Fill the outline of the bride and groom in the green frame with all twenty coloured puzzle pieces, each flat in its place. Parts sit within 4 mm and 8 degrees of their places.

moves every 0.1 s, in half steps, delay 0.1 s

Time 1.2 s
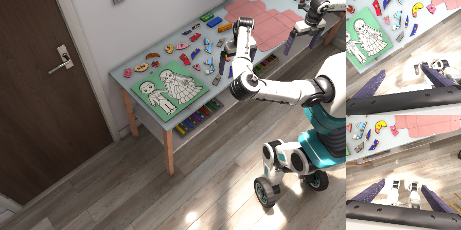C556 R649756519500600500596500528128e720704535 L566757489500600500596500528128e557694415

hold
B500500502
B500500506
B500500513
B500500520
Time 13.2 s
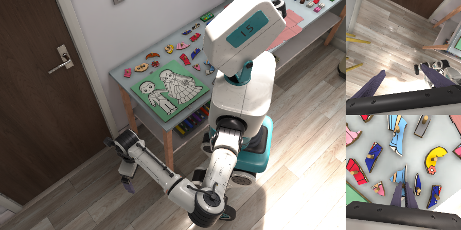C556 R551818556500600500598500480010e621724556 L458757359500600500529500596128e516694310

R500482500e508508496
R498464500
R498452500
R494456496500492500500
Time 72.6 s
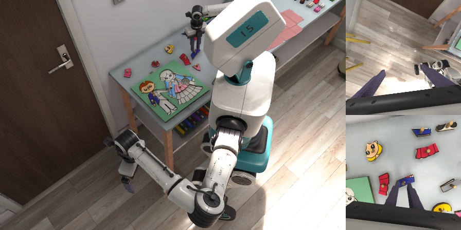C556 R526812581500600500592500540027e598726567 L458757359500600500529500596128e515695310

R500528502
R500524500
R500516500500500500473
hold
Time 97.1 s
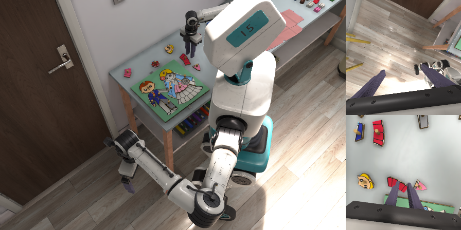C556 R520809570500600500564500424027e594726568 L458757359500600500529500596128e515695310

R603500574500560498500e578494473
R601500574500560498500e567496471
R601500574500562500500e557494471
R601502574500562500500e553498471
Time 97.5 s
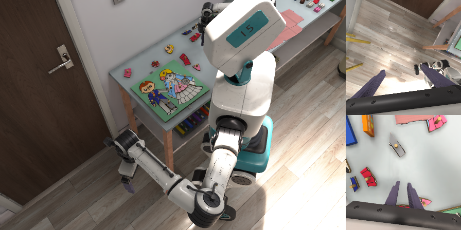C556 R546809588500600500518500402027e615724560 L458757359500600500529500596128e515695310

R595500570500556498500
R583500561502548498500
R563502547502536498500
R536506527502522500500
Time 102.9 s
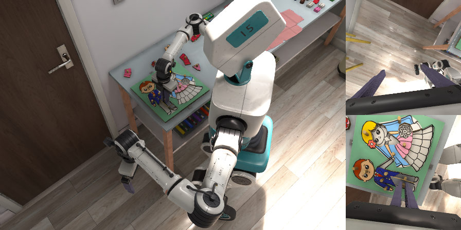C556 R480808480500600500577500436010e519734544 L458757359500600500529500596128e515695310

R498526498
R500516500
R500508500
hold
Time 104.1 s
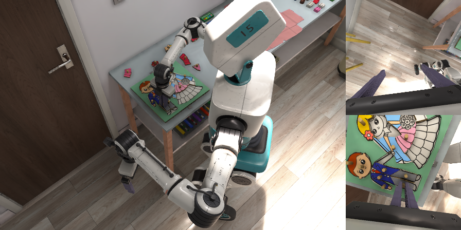C556 R480814480500600500577500437010e519737543 L458757359500600500529500596128e515695310

R498510500
R500508500
R500506500
hold
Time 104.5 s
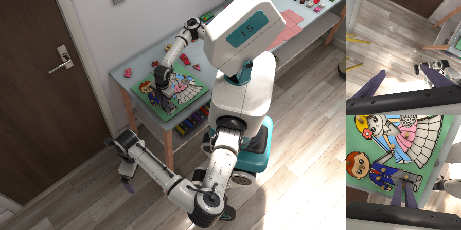C556 R479816479500600500577500437010e519738543 L458757359500600500529500596128e515695310

hold
R500502500500500500517
hold
hold
hold
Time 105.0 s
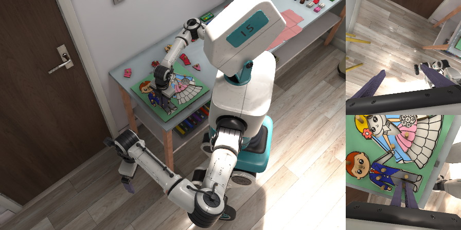C556 R479816479500600500577500437011e519738543 L458757359500600500529500596128e515695310

hold
hold
R500498500
R500492500
R500480502
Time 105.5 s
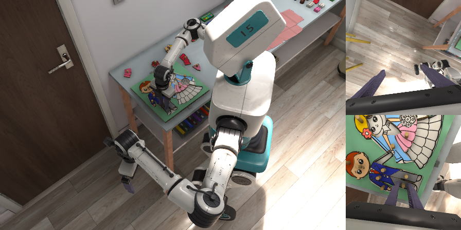C556 R479815479500600500577500437027e519738543 L458757359500600500529500596128e515695310

R500468502e498478502
R502470508
R508482522
R517492546502500498500
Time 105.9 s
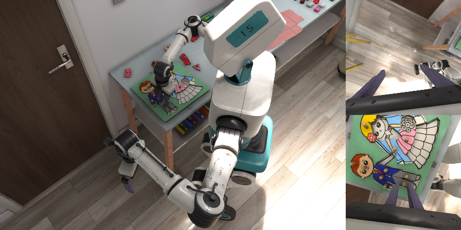C556 R480810482500600500577500436027e520734545 L458757359500600500529500596128e515695310

R529496579504502496500
R536498601504504494500
R538500613504504494500
R540500617506504496500
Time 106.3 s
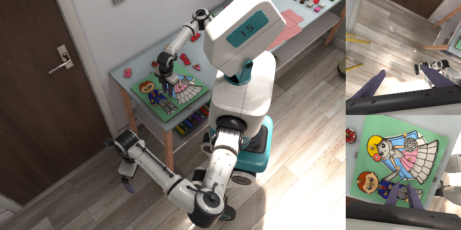C556 R487809502503600503576500435027e534732557 L458757359500600500529500596128e515695310

R542500617506504496500
R542500617506504494500
R540500619506504494500e581482533
R540498619506504494500
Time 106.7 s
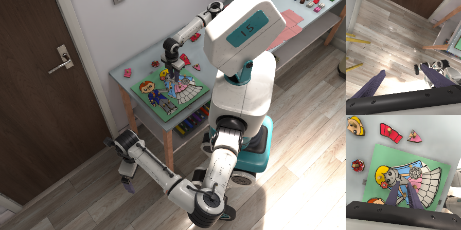C556 R496809528506600506574500433027e553730566 L458757359500600500529500596128e515695310

R542498617506504494500
R542500617506504496500
R540500617506504496500
R538498609506504494500
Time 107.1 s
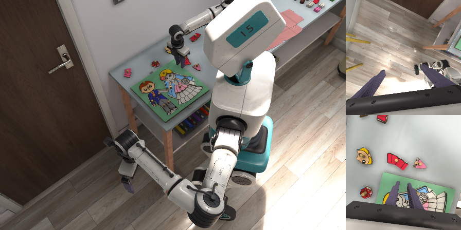C556 R505809554510599510572500430027e569728569 L458757359500600500529500596128e515695310

R532500595
R523502570504502498500
R513506540504502498500
R506510518
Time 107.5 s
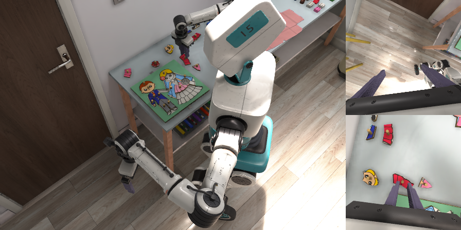C556 R511809569512599512571500429027e575728570 L458757359500600500529500596128e515695310

R502510506
R500506500
hold
hold
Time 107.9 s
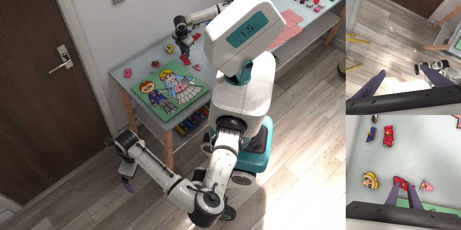C556 R511811570512598512570500429027e576728570 L458757359500600500529500596128e515695310

R500500500
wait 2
R500506500
R500512500
R500522500
R500528500
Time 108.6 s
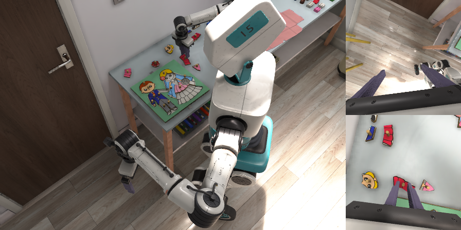C556 R511812570512598512570500429027e575729570 L458757359500600500529500596128e515695310

R500524500
R500516500500500500473
hold
hold
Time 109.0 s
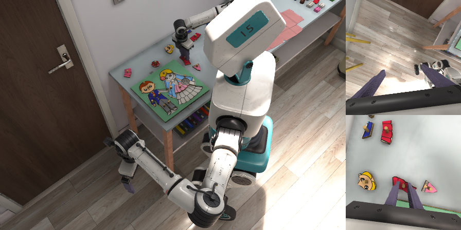C556 R511817570513598512570500429025e574730570 L458757359500600500529500596128e515695310

hold
hold
R500492500
R500480500
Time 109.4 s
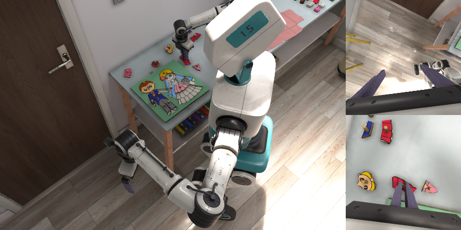C556 R511817570513598512570500429010e574730570 L458757359500600500529500596128e515695310

R500462500
R500450498500502500500
R502456488500506500500
R506472472500514500500e502486502
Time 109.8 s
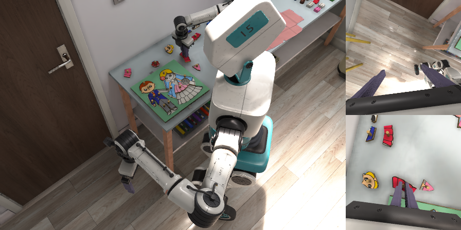C556 R511809569512598512570500428010e576728570 L458757359500600500529500596128e515695310

R513486442500528500500
R518496412500544500500
R524500390500554498500
R526500378498560498500
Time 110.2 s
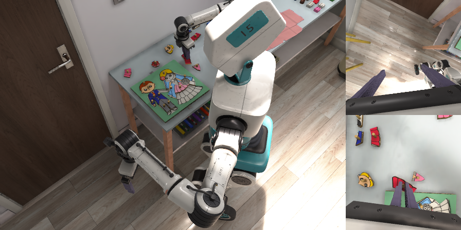C556 R514806558514598510554501416010e576727570 L458757359500600500529500596128e515695310

R526502374498564500500
R526502374498564500500
R526500374498564500500
R526500378498562500500e458502495
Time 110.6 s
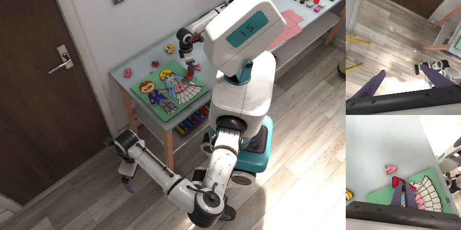C556 R519806531517598503511501401010e570728569 L458757359500600500529500596128e515695310

R522502396498554500500
R517506418498542500500
R511520450498526500500
R504530478498512500500
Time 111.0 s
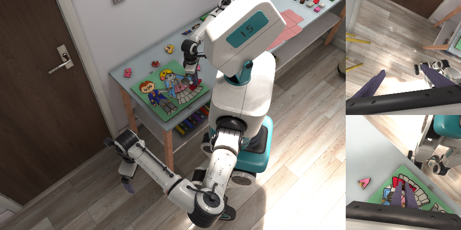C556 R524807508517599496472500404010e561730568 L458757359500600500529500596128e515695310

R500526494
R500518498500502500500
hold
hold
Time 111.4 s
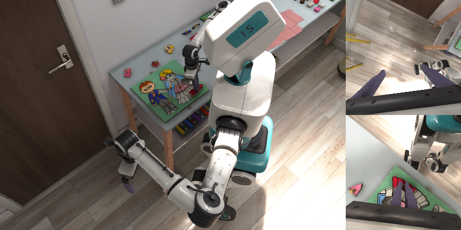C556 R525812505517598494466500406010e559732567 L458757359500600500529500596128e515695310

R498500502
hold
hold
hold
